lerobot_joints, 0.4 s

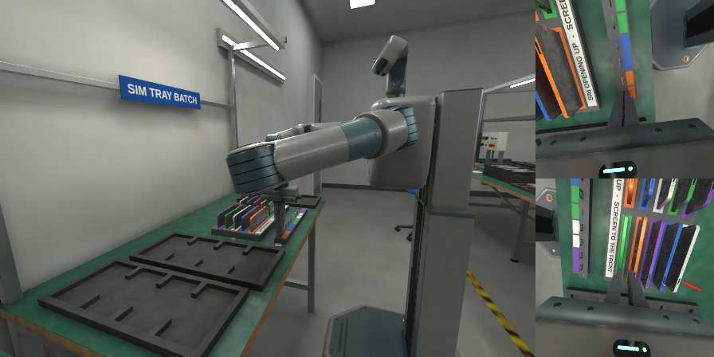R joints 90 28 -97 110 -92 83 -8, 546 -83 893, 0 0 -100, 100 1 0, 13. L joints 75 51 -91 136 74 -88 -5, 420 219 842, 0 0 -100, -100 0 0, 2. Torso joints 682. Base. Camera 152 997 1193, 37 -91 -19, -93 -37 -2
{"right_j1.pos": 90.2, "right_j2.pos": 27.8, "right_j3.pos": -97.3, "right_j4.pos": 109.7, "right_j5.pos": -92.3, "right_j6.pos": 83.0, "right_j7.pos": -8.4, "right_grip.pos": 10, "left_j1.pos": 75.3, "left_j2.pos": 50.8, "left_j3.pos": -90.9, "left_j4.pos": 135.6, "left_j5.pos": 74.5, "left_j6.pos": -88.1, "left_j7.pos": -4.6, "left_grip.pos": 1, "t1.pos": 681.9, "forward.pos": 0.0, "left.pos": 0.0, "turn_left.pos": 0.0}

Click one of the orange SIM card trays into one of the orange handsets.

{"right_j1.pos": 91.0, "right_j2.pos": 27.9, "right_j3.pos": -96.9, "right_j4.pos": 110.3, "right_j5.pos": -91.5, "right_j6.pos": 83.7, "right_j7.pos": -8.0, "right_grip.pos": 11, "left_j1.pos": 77.0, "left_j2.pos": 50.8, "left_j3.pos": -89.8, "left_j4.pos": 136.3, "left_j5.pos": 76.9, "left_j6.pos": -89.1, "left_j7.pos": -4.2, "left_grip.pos": 0, "t1.pos": 681.4, "forward.pos": 0.0, "left.pos": 0.2, "turn_left.pos": 0.0}
